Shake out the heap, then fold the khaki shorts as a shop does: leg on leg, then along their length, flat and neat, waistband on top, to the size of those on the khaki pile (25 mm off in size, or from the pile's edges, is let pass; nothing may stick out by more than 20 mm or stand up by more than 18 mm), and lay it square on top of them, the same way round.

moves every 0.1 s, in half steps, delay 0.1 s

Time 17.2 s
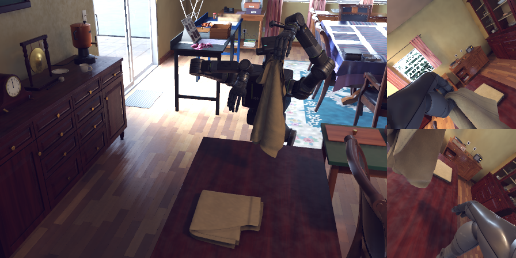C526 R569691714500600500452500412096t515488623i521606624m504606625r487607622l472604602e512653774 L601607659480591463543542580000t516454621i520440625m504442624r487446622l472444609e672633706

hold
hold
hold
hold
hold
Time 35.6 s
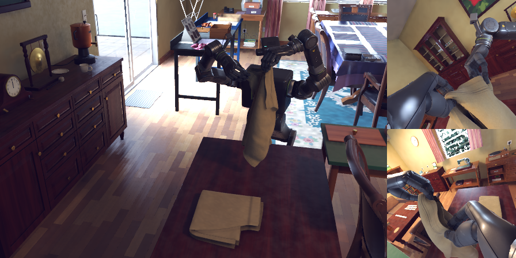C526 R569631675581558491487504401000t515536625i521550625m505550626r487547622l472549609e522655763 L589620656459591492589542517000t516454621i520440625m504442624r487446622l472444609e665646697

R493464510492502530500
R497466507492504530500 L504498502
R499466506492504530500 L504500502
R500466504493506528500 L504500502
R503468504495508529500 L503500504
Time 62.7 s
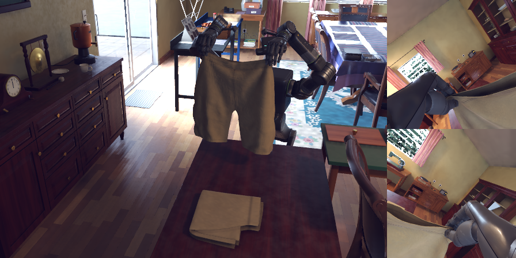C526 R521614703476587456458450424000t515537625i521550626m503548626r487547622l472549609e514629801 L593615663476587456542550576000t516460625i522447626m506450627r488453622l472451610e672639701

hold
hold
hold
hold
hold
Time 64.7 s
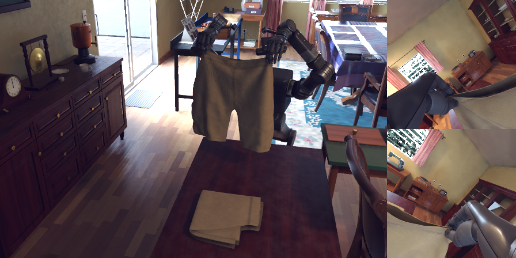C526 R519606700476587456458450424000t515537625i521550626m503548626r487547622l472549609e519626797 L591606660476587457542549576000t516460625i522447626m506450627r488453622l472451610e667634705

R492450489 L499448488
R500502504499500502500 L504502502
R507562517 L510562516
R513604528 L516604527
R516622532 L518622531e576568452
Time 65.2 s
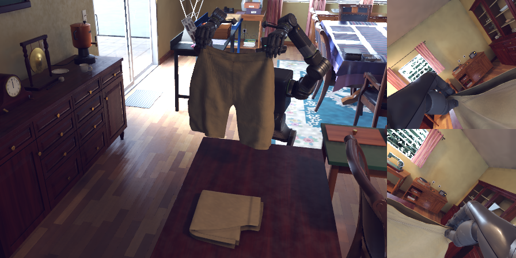C526 R519611701476587456458450424000t515537625i521550626m503548626r487547622l472549609e516629800 L592611661476587456542550576000t516460625i522447626m506450627r488453622l472451610e670637702

R517612530 L518612531e565558467
R514570522 L514572522
R506520510 L505520509
R496454494 L496456494
R491410482 L488412483
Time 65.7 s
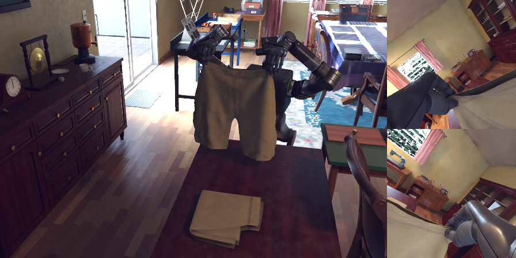C526 R521624704476587456458450424000t515537625i521550626m503548626r487547622l472549609e509634805 L594624664476587456542550576000t516460625i522447626m506450627r488453622l472451610e678644699

R487386476 L486386478
R487384476 L487382476
R488398479 L488398479
R494436488 L494438488
R499490502 L503490499e499492506
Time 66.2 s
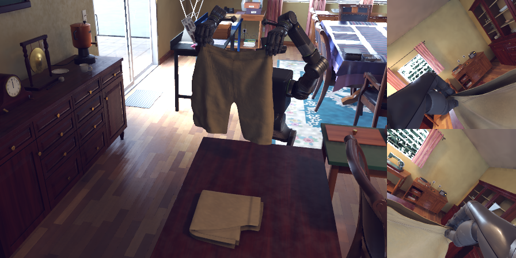C526 R518600699476587457458451424000t515537625i521550626m503548626r487547622l472549609e524624793 L591600659476587457542549576000t516460625i522447626m506450627r488453622l472451610e662630708

R506552516e456520536 L510550511e544530473
R512594526 L516594523e567554452
R515614529 L517616528e571568450
R517616530 L518618531e566564461
R515586525 L515588525
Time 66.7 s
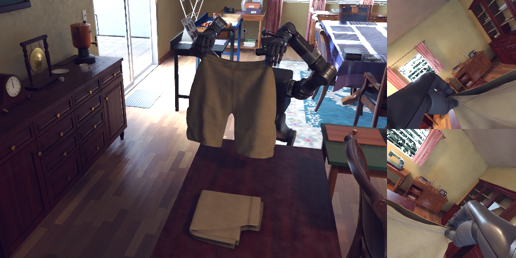C526 R520619703476587456458450424000t515537625i521550626m503548626r487547622l472549609e514630802 L593618662476586456542550576000t516460625i522447626m506450627r488453622l472451610e673639701

R508540515 L509540513
R500476500 L502474501
R494420488 L494420490
R494412488 L492414489
R498452495 L497452496
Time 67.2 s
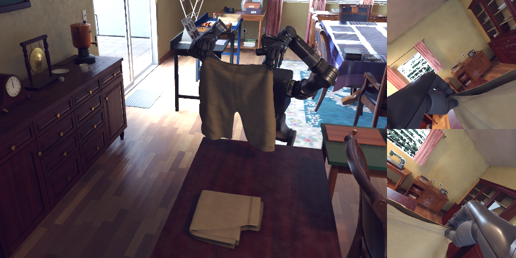C526 R520616703476587456458450424000t515537625i521550626m503548625r487547622l472549609e513630802 L593616663476587457542550576000t516460625i522447626m506450627r488453622l472451610e673639701

R499488502
hold
hold
hold
hold
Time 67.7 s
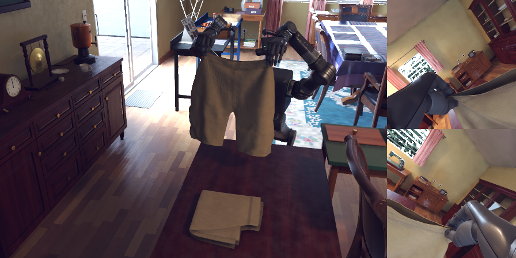C526 R520615703476587457458450424000t515537625i521550626m503548625r487547622l472549609e514630802 L593615663476587457542550576000t516460625i522447626m506450627r488453622l472451610e673639701

L504496502
L504496500
hold
hold
hold
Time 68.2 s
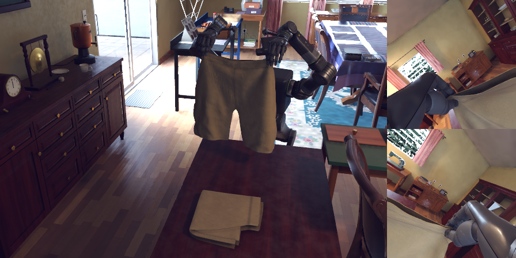C526 R520615703476587456458450424000t515537625i521550626m503548625r487547622l472549609e514630802 L594615662476587456542550576000t516460625i522447626m506450627r488453622l472451610e673639701

hold
B502498507
B507493521
B513487540
R496500498 B518482556
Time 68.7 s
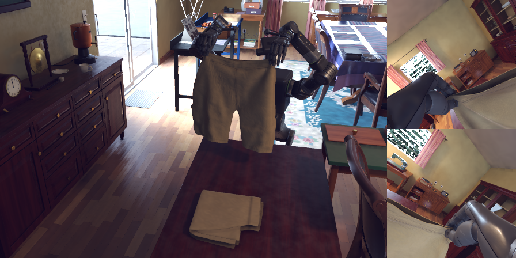C526 R523614697478587455463450422000t515537625i521550626m503548625r487547622l472549609e511630795 L599614660478587455537550578000t516460625i522447626m506450627r488453622l472451610e675639703

L494498499 B521480565
B521480565
B519482558
B515485546
B509491529
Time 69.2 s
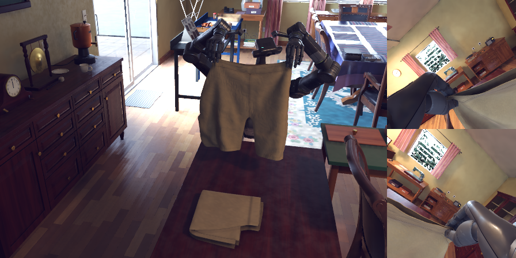C526 R535615672488587452480450416000t515537625i521550626m503548625r487547622l472549609e503630766 L617615652488587452520550584000t516460625i522447626m506450627r488453622l472451610e683639711

hold
hold
hold
hold
hold
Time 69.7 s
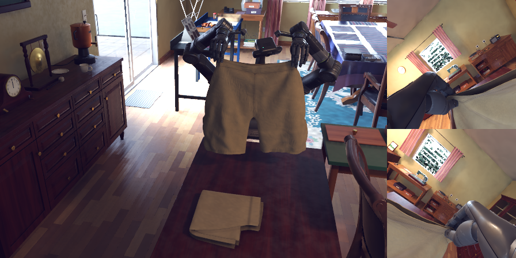C526 R537614671489587451481450415000t515537625i521550626m503548625r487547622l472549609e503630764 L619614653489587451518550585000t516460625i522447626m506450627r488453622l472451610e684639712

hold
hold
hold
hold
hold
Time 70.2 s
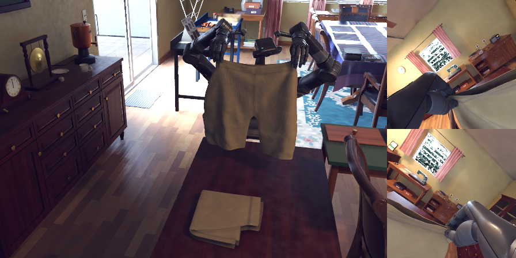C526 R537615671489587451481450415000t515537625i521550626m503548625r487547622l472549609e503630764 L619614652489587451519550585000t516460625i522447626m506450627r488453622l472451610e684639712

hold
hold
hold
hold
hold
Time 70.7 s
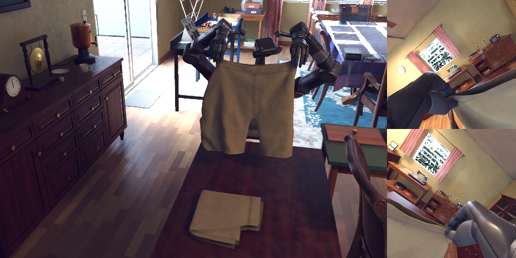C526 R537615670489587451481450415000t515537625i521550626m503548625r487547622l472549609e503630764 L619615652489587451519550585000t516460625i522447626m506450627r488453622l472451610e684639712

hold
hold
hold
hold
hold
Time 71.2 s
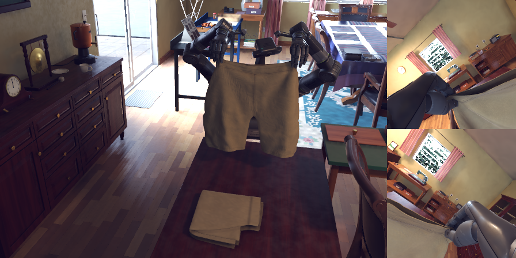C526 R537615671489587451481450415000t515537625i521550626m503548625r487547622l472549609e503630764 L619614652489587451519550585000t516460625i522447626m506450627r488453622l472451610e684639712

hold
hold
hold
hold
hold
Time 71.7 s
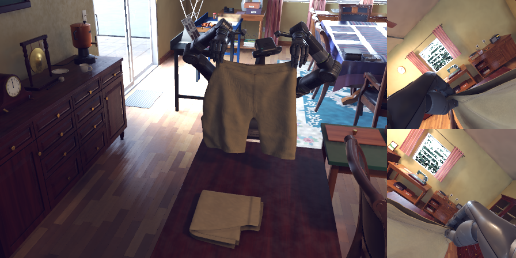C526 R537615671489587451481450415000t515537625i521550626m503548625r487547622l472549609e503630764 L619614652489587451519550585000t516460625i522447626m506450627r488453622l472451610e684639712

hold
hold
hold
hold
hold
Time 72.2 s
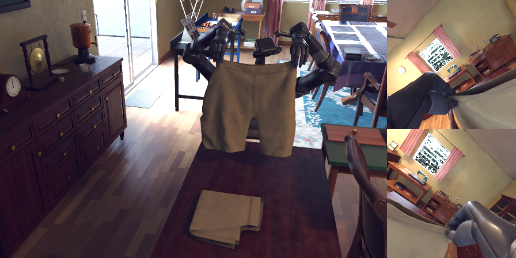C526 R537615671489587451481450415000t515537625i521550626m503548625r487547622l472549609e503630764 L619614652489587451519550585000t516460625i522447626m506450627r488453622l472451610e684639712

hold
hold
L501498503
hold
hold
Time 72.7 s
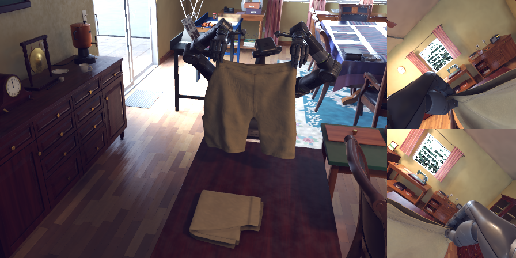C526 R537615671489587451481450415000t515537625i521550626m503548625r487547622l472549609e503630764 L619615652489587451519550585000t516460625i522447626m506450627r488453622l472451610e684639712

hold
hold
hold
hold
hold
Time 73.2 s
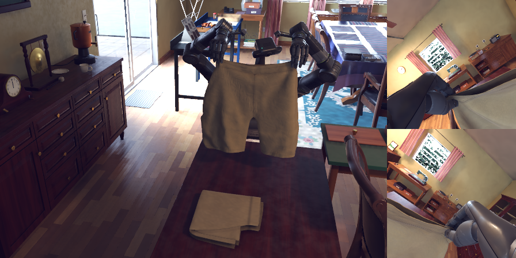C526 R537615671489587451481450415000t515537625i521550626m503548625r487547622l472549609e503630764 L619615652489587451519550585000t516460625i522447626m506450627r488453622l472451610e684639712

hold
hold
hold
hold
hold
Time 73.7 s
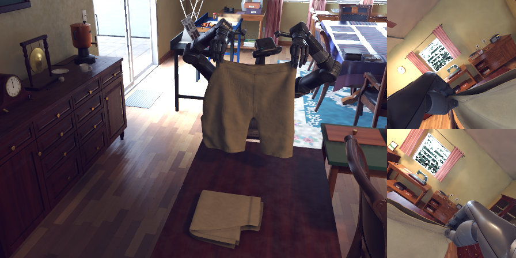C526 R537615671489587451481450415000t515537625i521550626m503548625r487547622l472549609e503630764 L619615652489587451519550585000t516460625i522447626m506450627r488453622l472451610e684639712

hold
hold
hold
hold
hold
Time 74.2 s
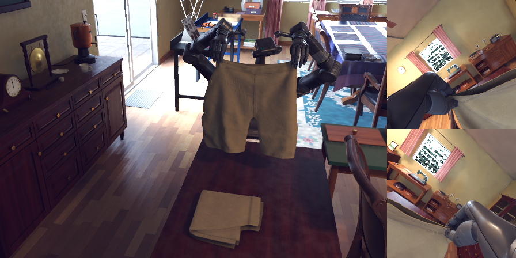C526 R537615671489587451481450415000t515537625i521550626m503548625r487547622l472549609e503630764 L619615652489587451519550585000t516460625i522447626m506450627r488453622l472451610e684639712

hold
hold
hold
hold
hold
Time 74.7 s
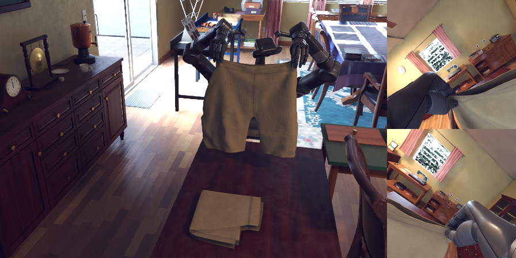C526 R537615671489587451481450415000t515537625i521550626m503548625r487547622l472549609e503630764 L619615652489587451519550585000t516460625i522447626m506450627r488453622l472451610e684639712

hold
hold
hold
hold
hold
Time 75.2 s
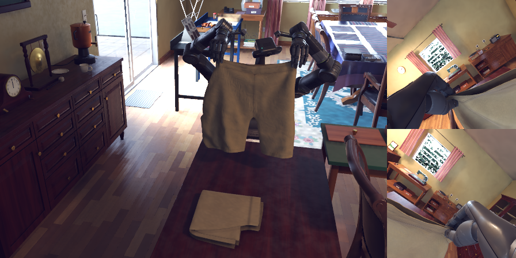C526 R537615671489587451481450415000t515537625i521550626m503548625r487547622l472549609e503630764 L619615652489587451519550585000t516460625i522447626m506450627r488453622l472451610e684639712

hold
hold
hold
hold
hold
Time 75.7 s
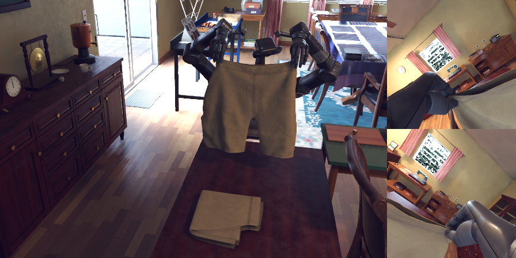C526 R537615671489587451481450415000t515537625i521550626m503548625r487547622l472549609e503630764 L619615652489587451519550585000t516460625i522447626m506450627r488453622l472451610e684639712

hold
hold
hold
hold
hold
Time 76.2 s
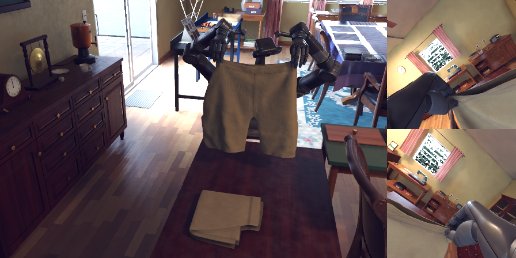C526 R537615671489587451481450415000t515537625i521550626m503548625r487547622l472549609e503630764 L619615652489587451519550585000t516460625i522447626m506450627r488453622l472451610e684639712

hold
hold
hold
hold
hold
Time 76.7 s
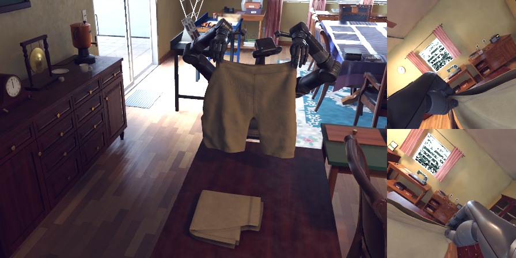C526 R537615671489587451481450415000t515537625i521550626m503548625r487547622l472549609e503630764 L619615652489587451519550585000t516460625i522447626m506450627r488453622l472451610e684639712

hold
hold
hold
hold
hold
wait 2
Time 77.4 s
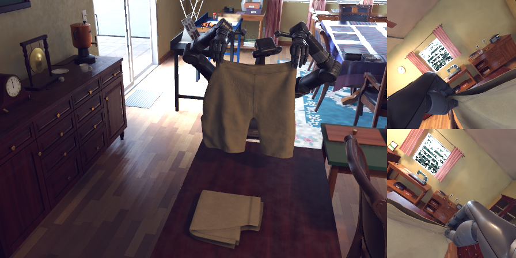C526 R537615671489587451481450415000t515537625i521550626m503548625r487547622l472549609e503630764 L619615652489587451519550585000t516460625i522447626m506450627r488453622l472451610e684639712

hold
hold
hold
hold
hold
